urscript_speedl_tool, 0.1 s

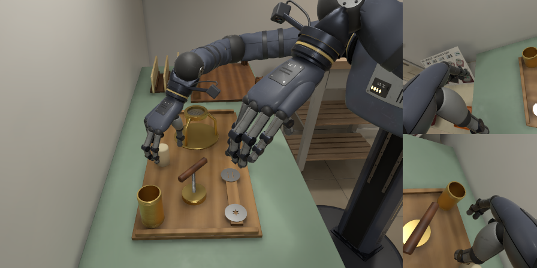R -94 475 594, 1 100 0, -70 0 -71, 71, tips 15 4 124, 24 89 126, 6 90 126, -10 40 66, -21 39 60. L 96 281 376, 0 100 0, 86 0 51, 96, tips 15 12 123, 21 -106 124, 4 -106 125, -13 -107 122, -28 -104 102. Base. Camera 622, -1 58 81, 100 1 0

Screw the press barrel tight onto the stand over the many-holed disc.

speedl(in_tool([0.117, 0.231, 0.003, 0.02, -0.02, -0.28]), a=5) # right
rq_move(67) # right
set_thumb([0.000, 0.000, 0.000]) # right
set_index([0.000, 0.000, 0.000]) # right
set_middle([0.000, 0.000, 0.000]) # right
set_ring([0.000, 0.000, 0.000]) # right
set_little([0.000, 0.000, 0.000]) # right
speedl(in_tool([0.000, 0.000, 0.000, 0.00, 0.00, 0.00]), a=5) # left
rq_move(0) # left
set_thumb([0.000, 0.000, 0.000]) # left
set_index([0.000, 0.000, 0.000]) # left
set_middle([0.000, 0.000, 0.000]) # left
set_ring([0.000, 0.000, 0.000]) # left
set_little([0.000, 0.000, 0.000]) # left
set_base([0.000, 0.000, 0.00])
